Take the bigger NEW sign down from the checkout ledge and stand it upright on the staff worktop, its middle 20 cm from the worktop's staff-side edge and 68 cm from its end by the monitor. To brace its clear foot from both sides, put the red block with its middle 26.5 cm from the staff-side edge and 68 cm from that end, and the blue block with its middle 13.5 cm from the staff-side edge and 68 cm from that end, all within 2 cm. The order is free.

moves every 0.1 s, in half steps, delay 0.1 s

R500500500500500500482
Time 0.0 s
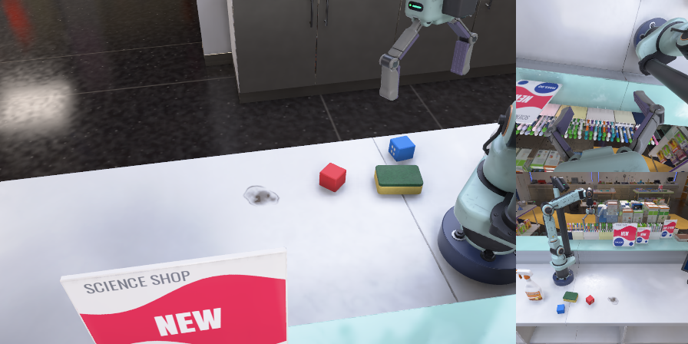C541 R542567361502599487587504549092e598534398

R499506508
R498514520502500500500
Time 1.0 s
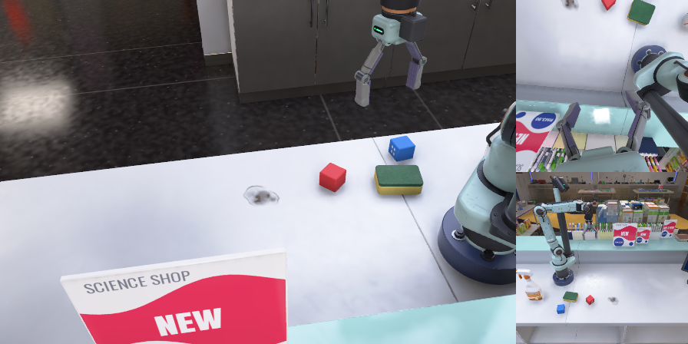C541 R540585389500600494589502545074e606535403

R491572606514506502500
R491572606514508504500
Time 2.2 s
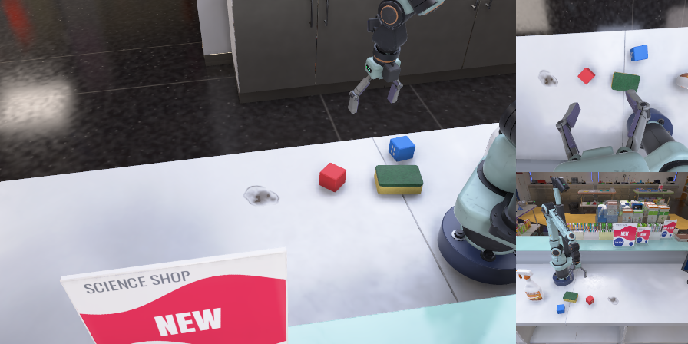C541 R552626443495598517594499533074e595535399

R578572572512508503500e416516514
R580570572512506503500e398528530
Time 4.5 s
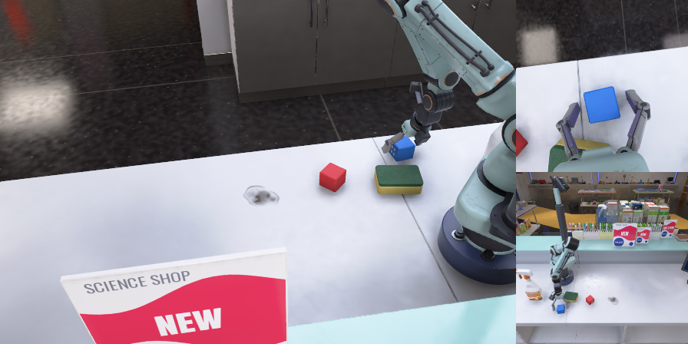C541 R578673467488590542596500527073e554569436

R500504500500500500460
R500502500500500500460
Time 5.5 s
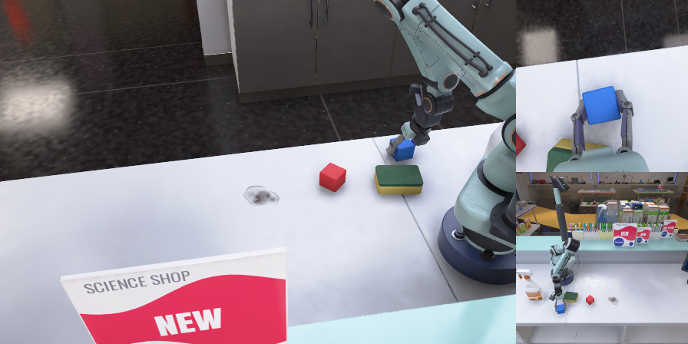C541 R578674467488590543596500527043e554570436

R492464513498498500500e509464475
R480440520498494500500
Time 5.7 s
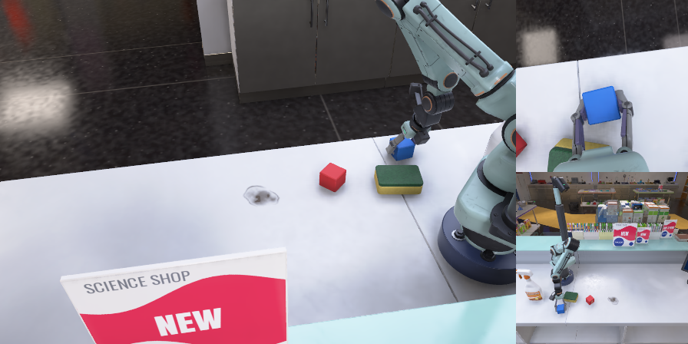C541 R578672468488590543596500527043e554570436

R461426520496486500500
R431432508496478498500
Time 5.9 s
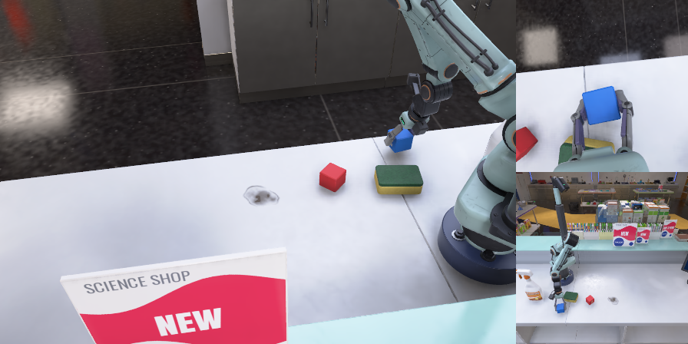C541 R576666469487590541596500529043e555565432

R402448494496474498500
R384472480496470498500
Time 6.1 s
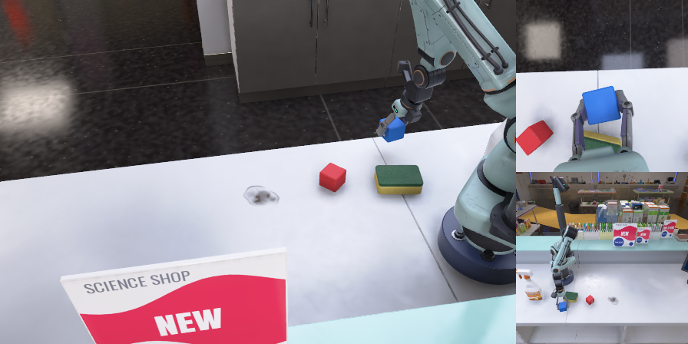C541 R569660470485591539593500536043e557558426

R376488473496468500500
R375496467494464499500
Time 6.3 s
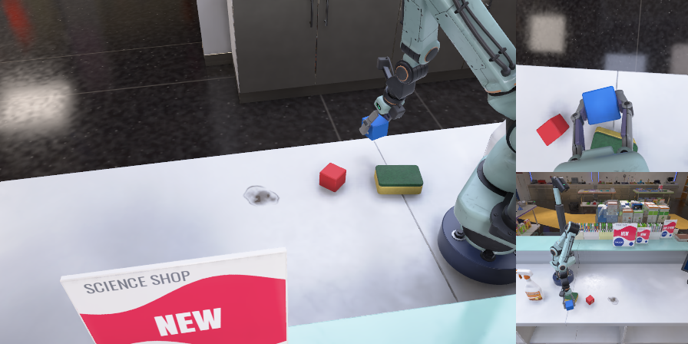C541 R558658468482591536589499545043e556555418

R373498467496462500500e474508461
R373498467496460502500e474512467
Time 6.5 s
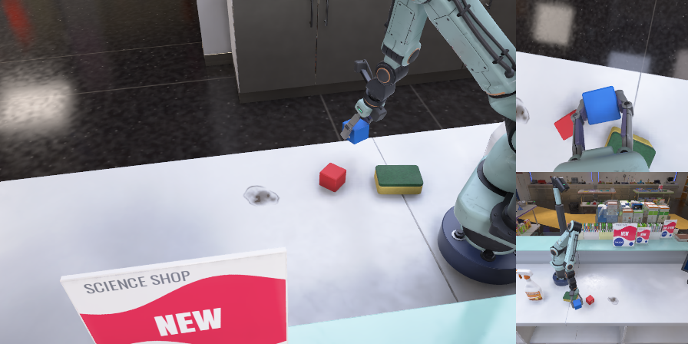C541 R546658465479592532584500555043e554555414

R373500465496458502500
R375500467498458502500
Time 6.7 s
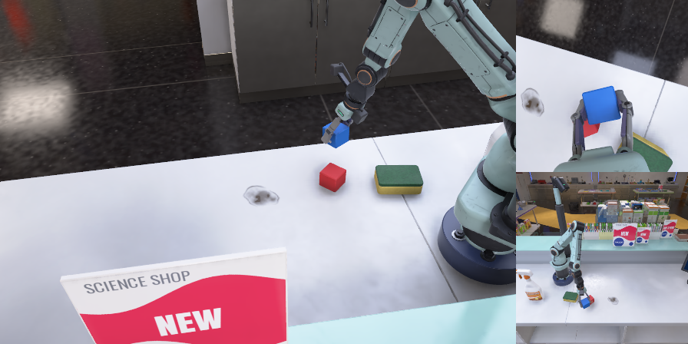C541 R534658462474592528576501565043e552556410

R375500467498458504500
R375500467500456504500
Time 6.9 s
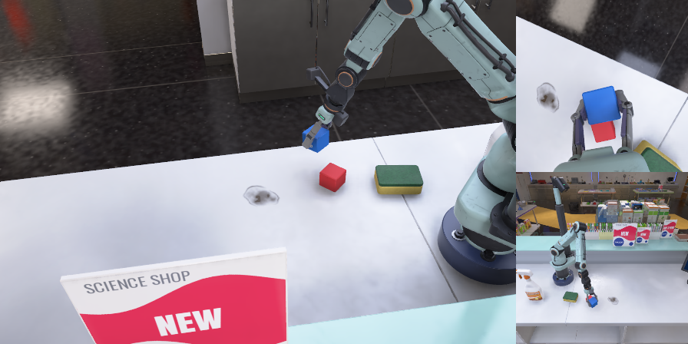C541 R523658459471593524566502575043e550557409

R375498465499456506500
R375498465501456506500
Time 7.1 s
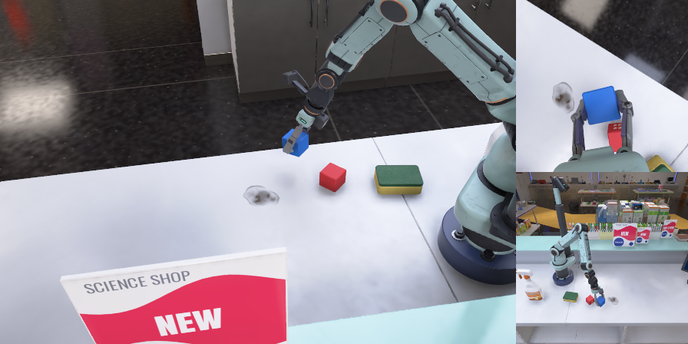C541 R511658456467592519555503583043e547559408

R375498467501458508500
R375500467503458508500e466546502
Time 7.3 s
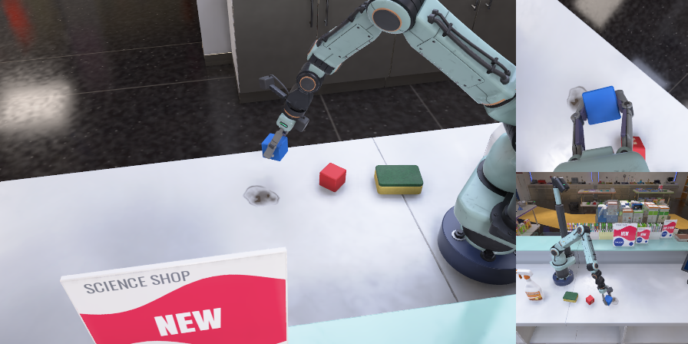C541 R499658452463592514543504590043e545562408

R375500467503460508500e465552506
R375500467503460508500e467558510
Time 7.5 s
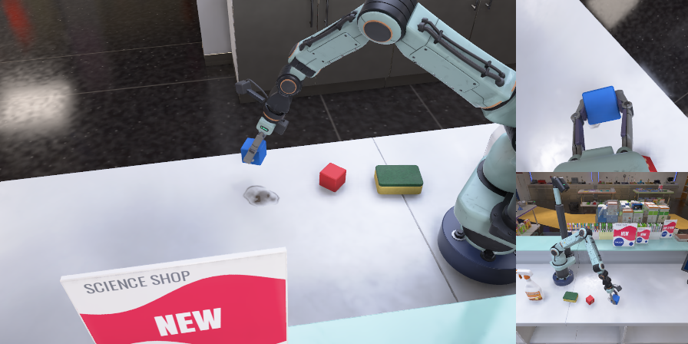C541 R488658449459591510530504595043e542566408

R375498469503462510500
R375500469503466510500
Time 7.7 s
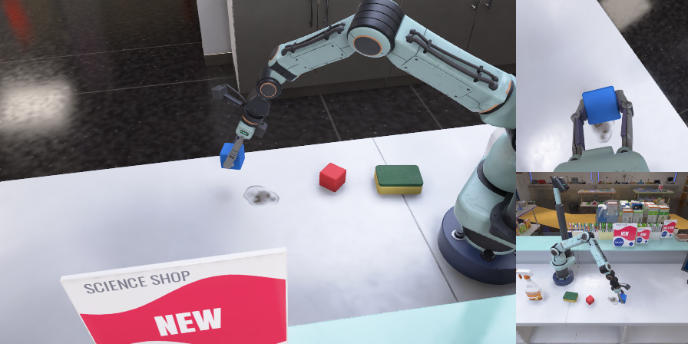C541 R476658446456590505518504598043e539571408

R377500467505468511500
R384510472505472511500
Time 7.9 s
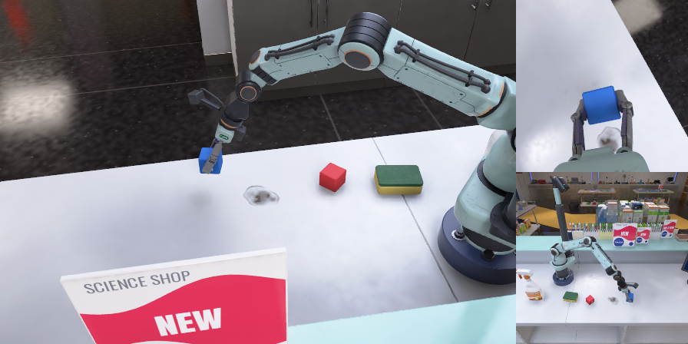C541 R464658443453588501507503600043e536578411

R398522474503474510500
R424538481503480508500
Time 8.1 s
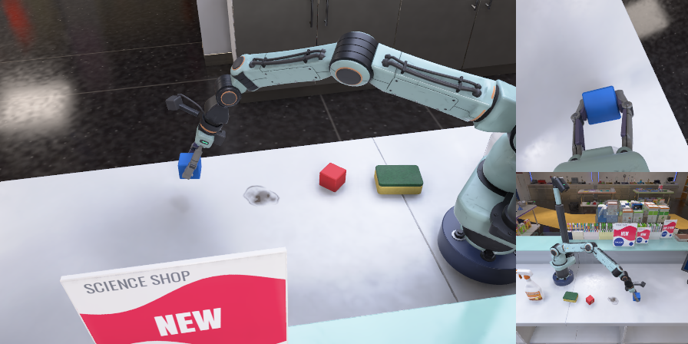C541 R454659440450587497497501600043e534586414

R449548488501486506500e499626538
R472548497502492504500
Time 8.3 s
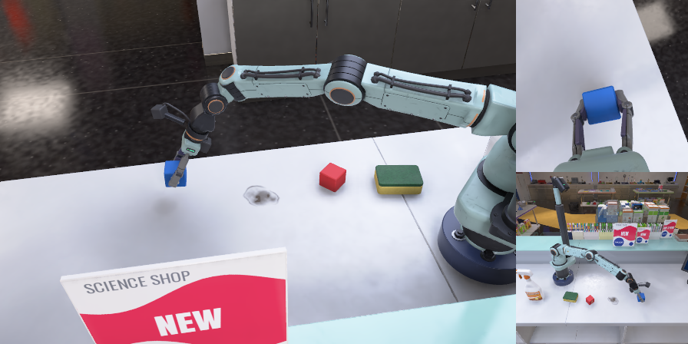C541 R447662438449586495491501600043e532598418

R488538503
R496522504
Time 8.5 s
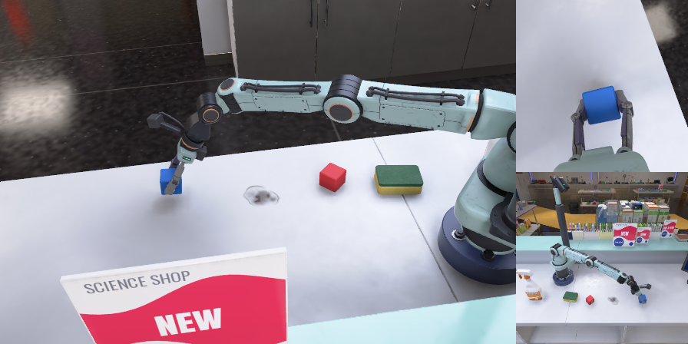C541 R445667438448585494488500599043e533609421

hold
hold
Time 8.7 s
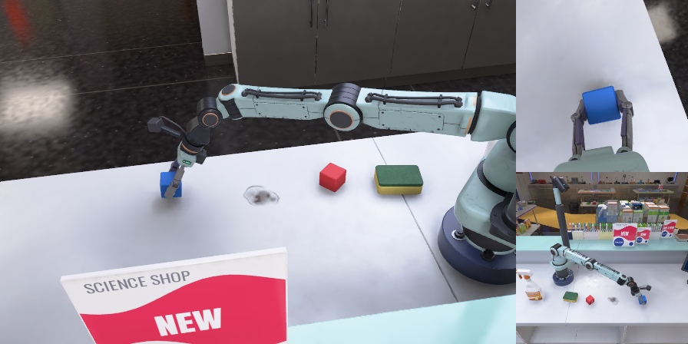C541 R445669438448585494488500599043e533613421

hold
R500512500
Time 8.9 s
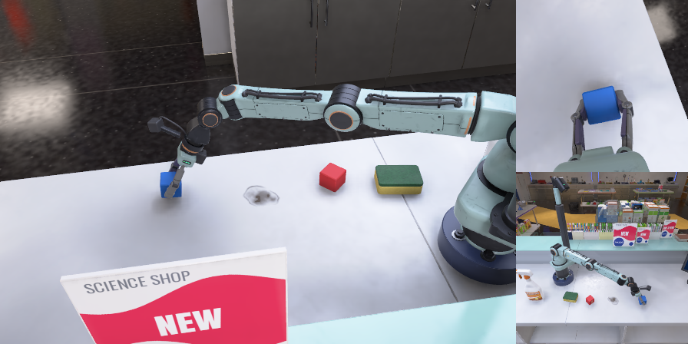C541 R445669438448585494488500599043e533614422

R500522500
R500528500
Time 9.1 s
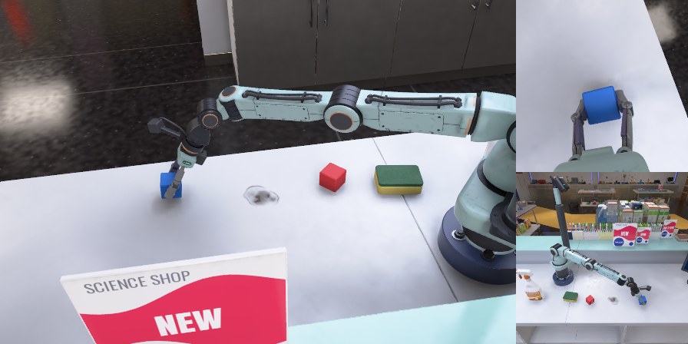C541 R445670438448585494488500599043e533614422

R500524500500500500521
hold
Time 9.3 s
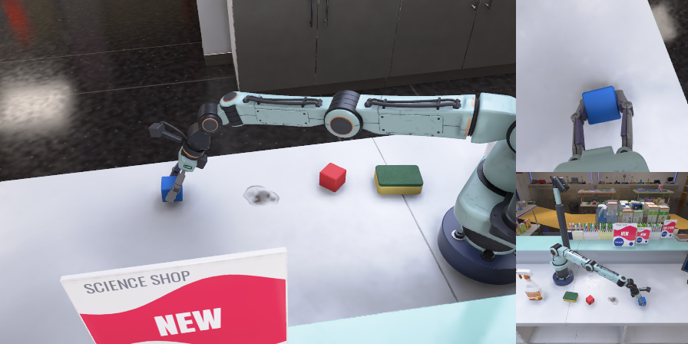C541 R445672438448585494488500599043e534617421

R500506500
hold
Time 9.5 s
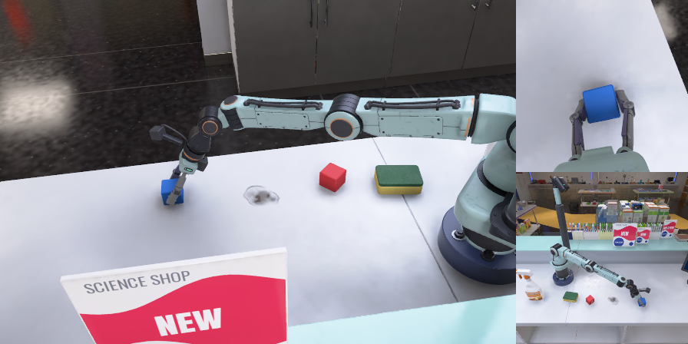C541 R445674438448585494488500599052e534618421

hold
hold
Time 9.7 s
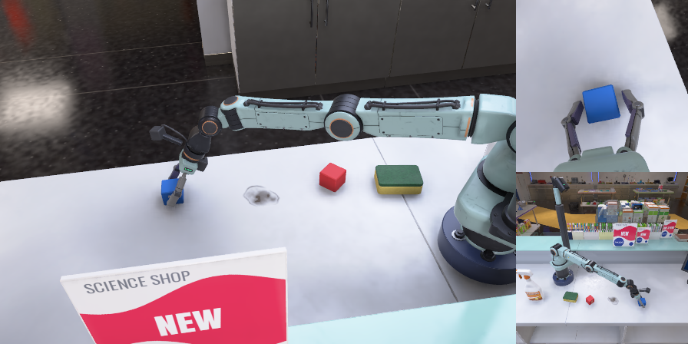C541 R445674438448585494488500599064e534618421

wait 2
R502486498e496464502
R508466501e492422499
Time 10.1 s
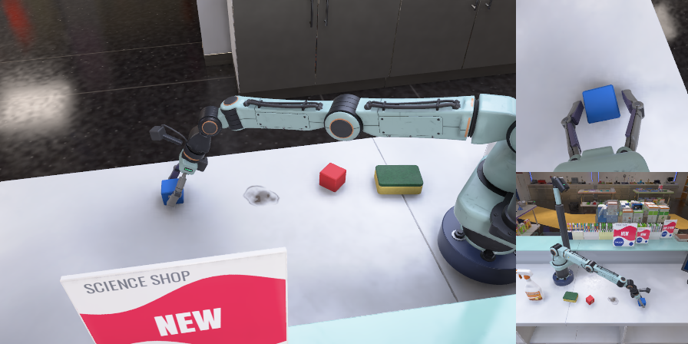C541 R445674438448585494488500599064e534618421

R518440502
R530424504498504498500
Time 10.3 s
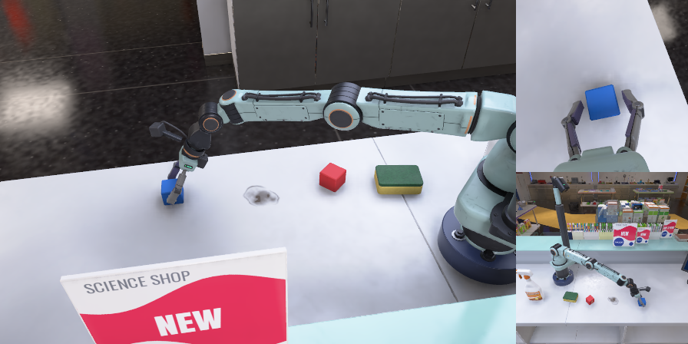C541 R445670438448585494488500599064e533613421

R554420502498510496500
R578426503497518492500
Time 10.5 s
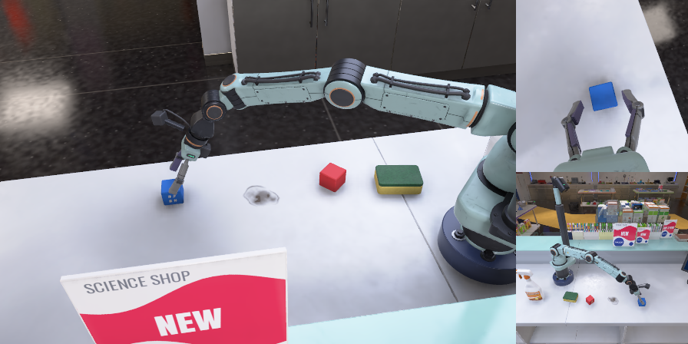C541 R448663438448585494490500599064e533600419

R602448502495524489500
R621472500493528487510
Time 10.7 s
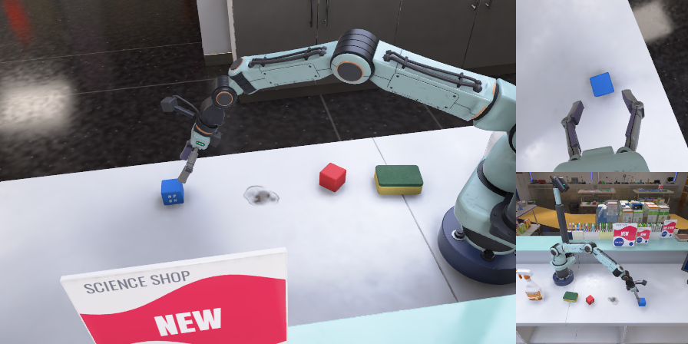C541 R456656438450586497496501600064e534586416

R631492499494532485500
R633498500496534485500
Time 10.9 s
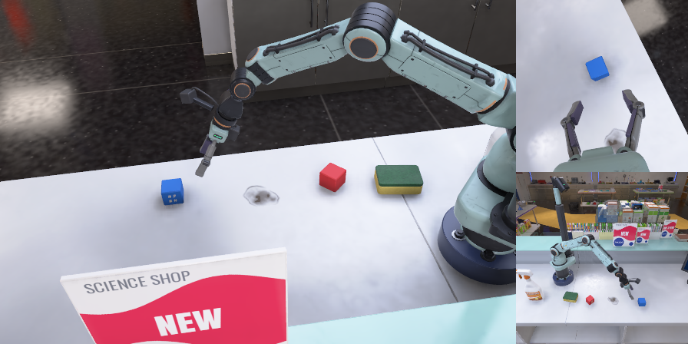C541 R467653439452588500505503600070e538575412

R633500500496536485500
R633500500496538485500
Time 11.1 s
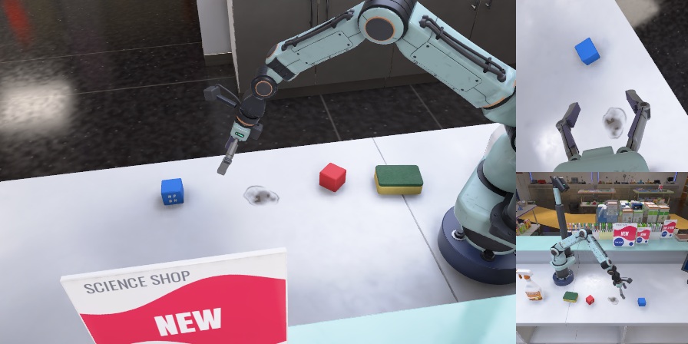C541 R479653439456590503517505599074e542566408

R633500500498538486500e544444471
R633500500498538486500
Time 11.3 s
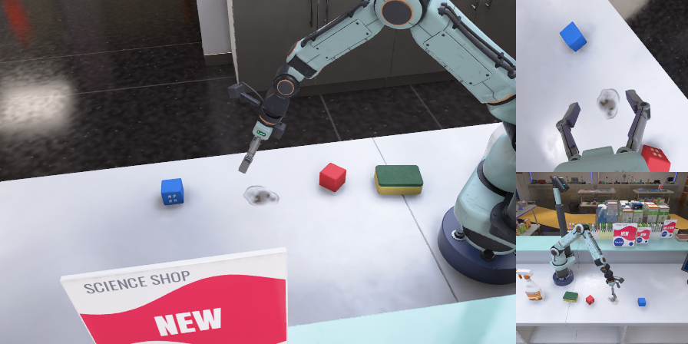C541 R492653439460591507529505596074e547560406

R633498500499538488500
R633498502499536488500
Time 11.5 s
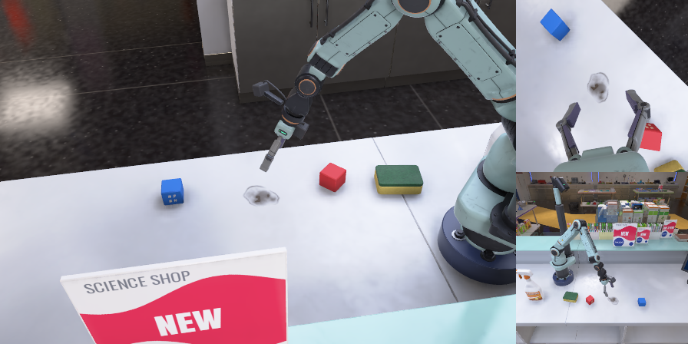C541 R504652439465593511540504591074e551555403

R629500501499534490500
R623504502499530492500
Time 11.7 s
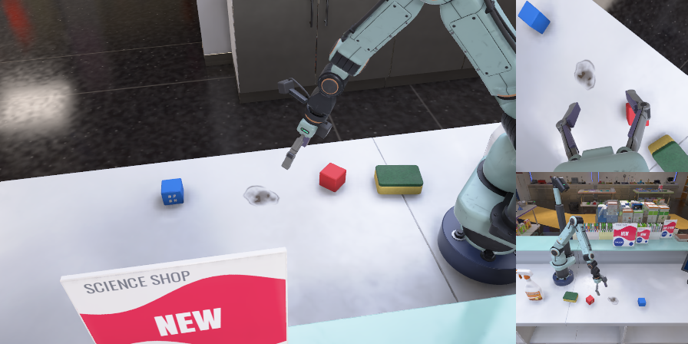C541 R516652439469594515551503586074e556550402

R608510505501524492500
R590516505501518494500
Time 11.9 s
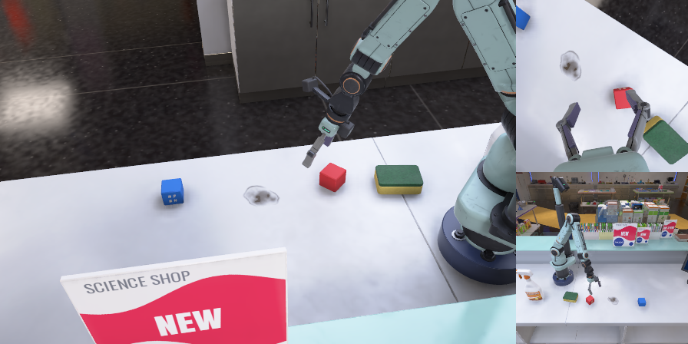C541 R527652439472594518559502581074e560547402

R564524506500512496500
R537528506500508496500
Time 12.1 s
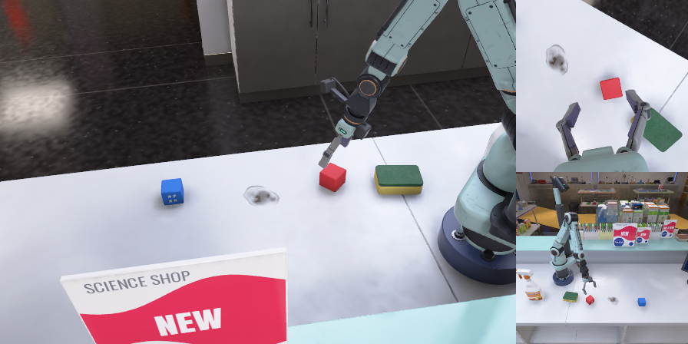C541 R535654440475595519563501578074e562546403

R517524506
R506512503500502498500
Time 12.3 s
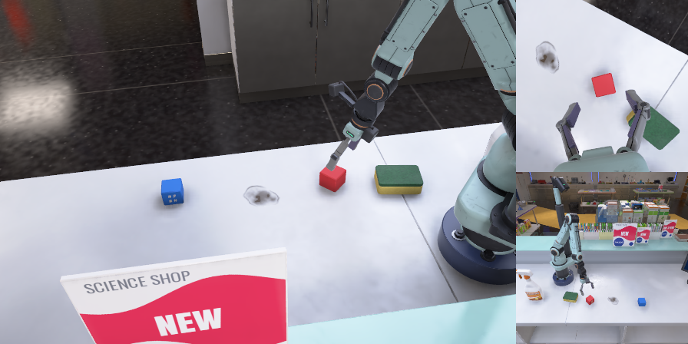C541 R538656440476595520565500576074e561547404

hold
hold
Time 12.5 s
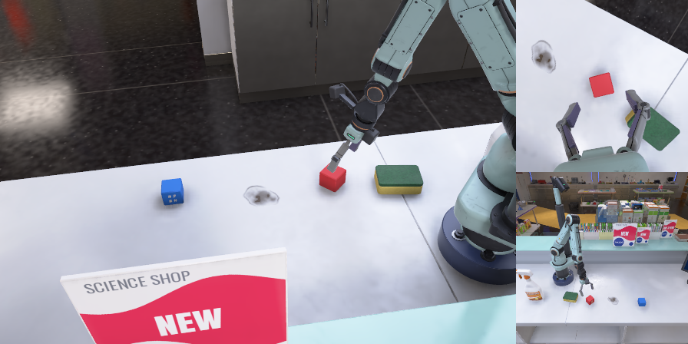C541 R538657440477595520565500576074e560548405

R494518503
R489536509
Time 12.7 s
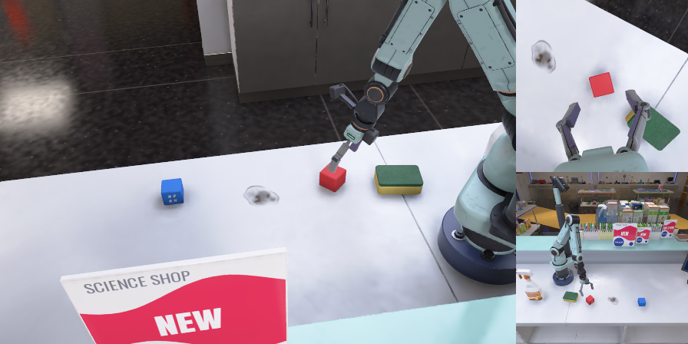C541 R538657440477595520565500576074e560548404

R486554512
R486558512e442556517
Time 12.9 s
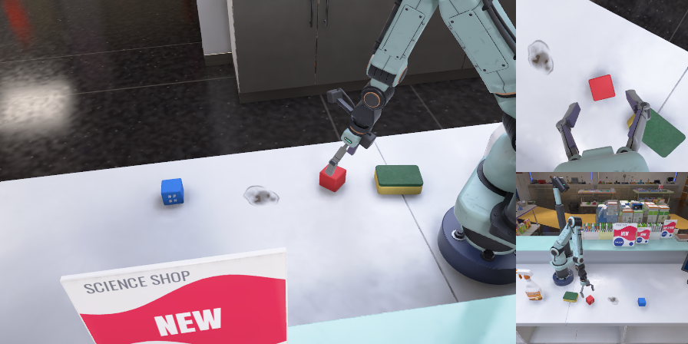C541 R537662441477595520565500576074e557550406

R487556511500502500500
R489548511
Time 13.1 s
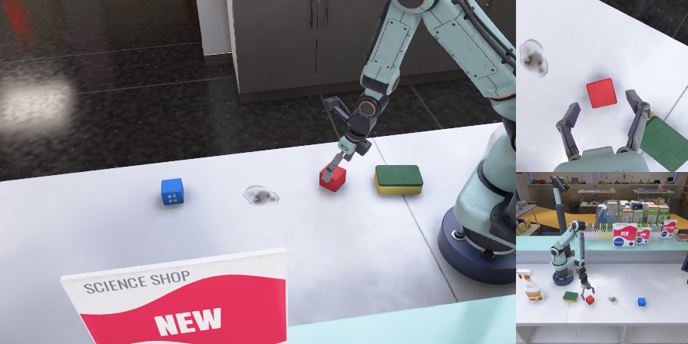C541 R536667442477595520565500576074e551555407

R491536507
R493524505500500502460
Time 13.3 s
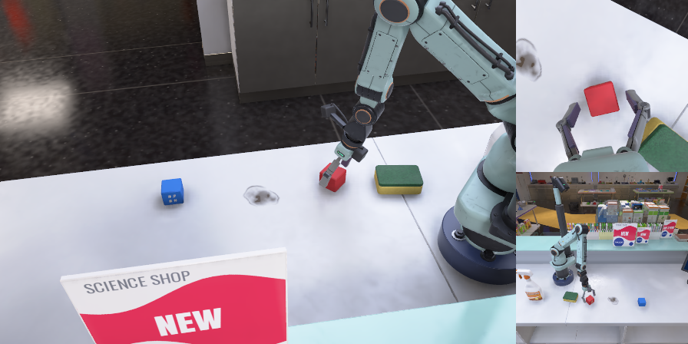C541 R535671443477595520566500575074e547560408

R496512502500500500460
R498506502500500500460
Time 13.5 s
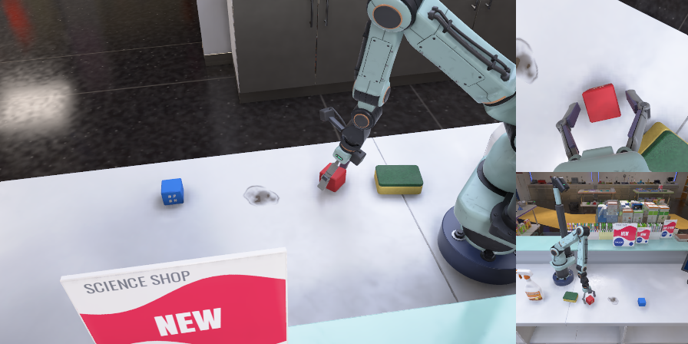C541 R534673444477595520566500575074e545562409

hold
R500502500500500500460
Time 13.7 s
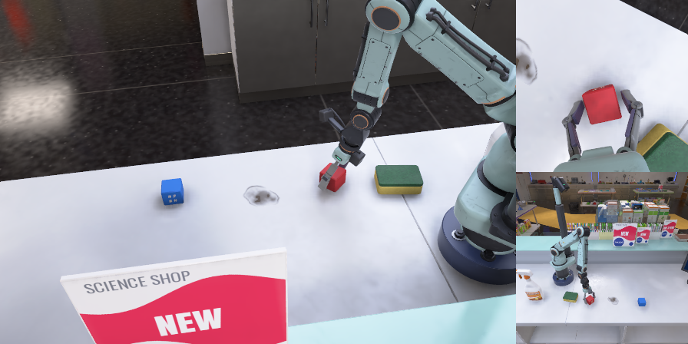C541 R534674444477595520566500575053e545563410

R500500500500500500460
R500500500500500500490
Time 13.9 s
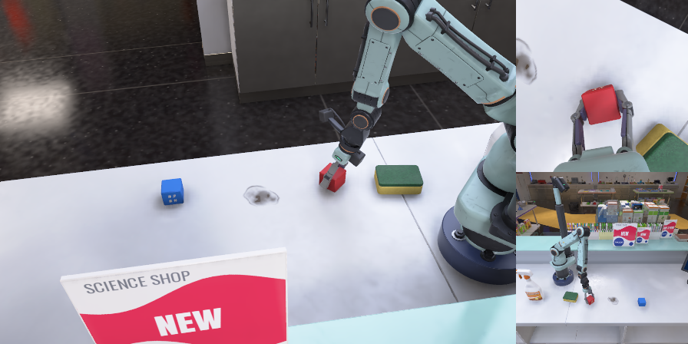C541 R534674444477595520566500575043e545563410

R500500500500500500490
R500500500500500500490
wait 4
R496484498
R489466495500498500500
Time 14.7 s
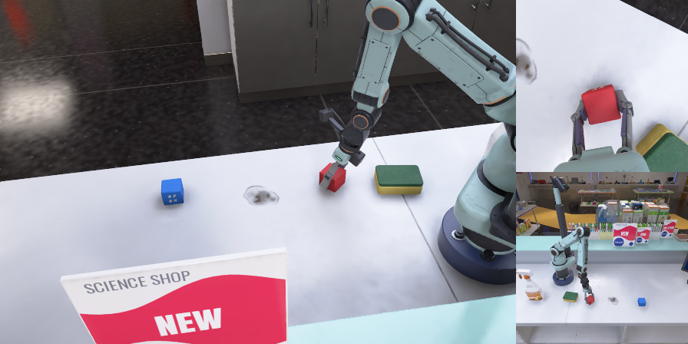C541 R534674444477595520566500575043e545563410

R467452486500494500500
R445450475500488500500
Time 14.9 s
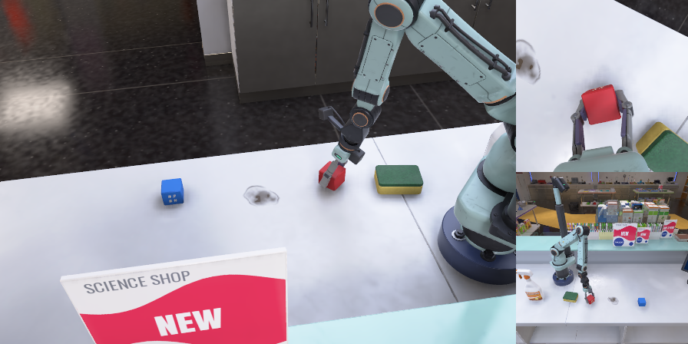C541 R533671443477595520566500575043e546561409

R418462464500480498500
R399480454498474498500
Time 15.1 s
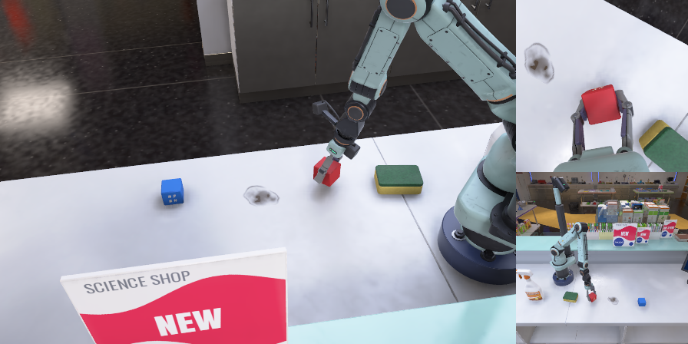C541 R529667442476595519563500578043e549557406

R387494450498470498500
R385498448498468500500
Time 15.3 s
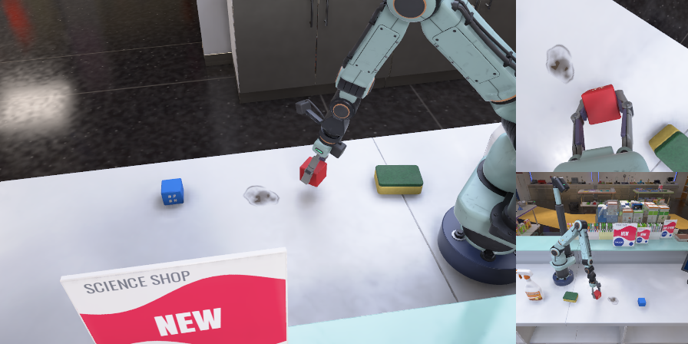C541 R520664438476595517557500582043e549556402

R385498448500466500500
R385500448500464500500
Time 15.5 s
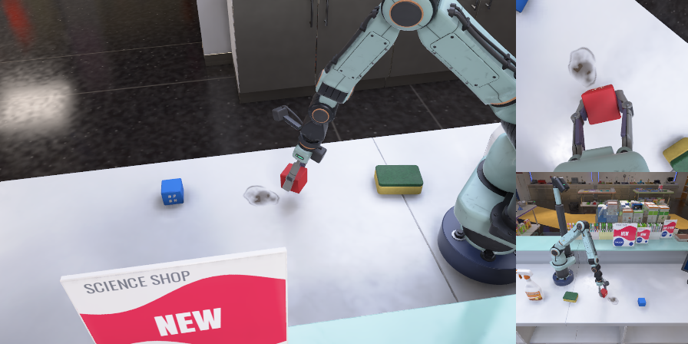C541 R509664433475596514548500588043e547558400

R385500448500462500500
R385500448500462500500e465546486
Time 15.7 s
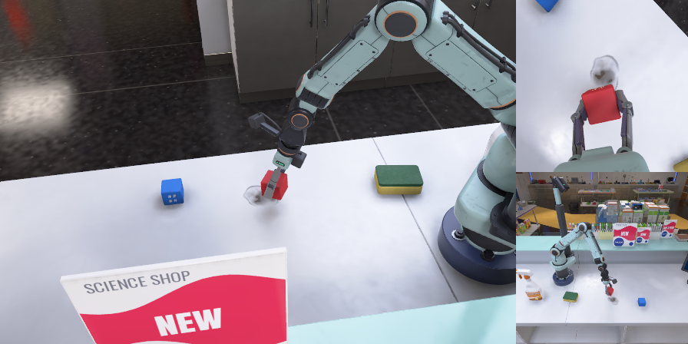C541 R499664428473596511538500592043e544561398

R385498448500462502500e465552488
R385498448500464502500
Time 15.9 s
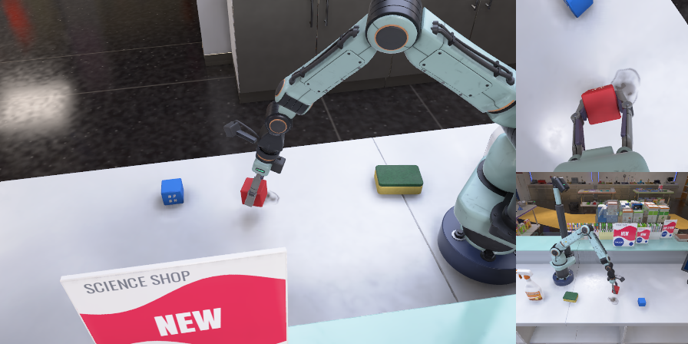C541 R488664423473596508526500596043e541565397

R385500448500464504500
R387500450500466504500
